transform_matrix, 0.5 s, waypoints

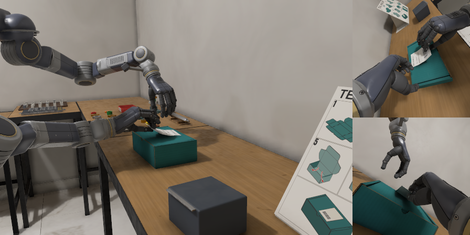R 531 201 866, 67 52 -53, 42 32 85, 0, tips 15 41 124, 20 53 125, 4 51 123, -13 71 122, -27 74 109. L 537 319 895, -1 1 -100, -71 70 2, 45, tips 15 -17 125, 21 -77 125, 4 -77 126, -13 -77 122, -28 -79 110. Base. Camera 767 -769 1095, -15 97 -20, 99 15 -3
right matrix: -0.610 0.419 0.673 0.531 0.792 0.324 0.517 0.201 -0.002 0.848 -0.529 0.866; gripper: 0.000; thumb: 0.015 0.041 0.124; index: 0.020 0.053 0.125; middle: 0.004 0.051 0.123; ring: -0.013 0.071 0.122; little: -0.027 0.074 0.109
left matrix: -0.701 -0.713 -0.013 0.537 -0.713 0.701 0.009 0.319 0.002 0.016 -1.000 0.895; gripper: 0.045; thumb: 0.015 -0.017 0.125; index: 0.021 -0.077 0.125; middle: 0.004 -0.077 0.126; ring: -0.013 -0.077 0.122; little: -0.028 -0.079 0.110
base: 0.000 0.000 0.000

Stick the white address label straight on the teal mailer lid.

right matrix: -0.619 0.415 0.667 0.531 0.785 0.331 0.524 0.199 -0.003 0.848 -0.531 0.862; thumb: 0.016 0.047 0.122; index: 0.020 0.048 0.123; middle: 0.004 0.049 0.123
left matrix: -0.701 -0.713 -0.013 0.537 -0.713 0.701 0.010 0.319 0.002 0.016 -1.000 0.895; index: 0.021 -0.077 0.126; little: -0.027 -0.079 0.110
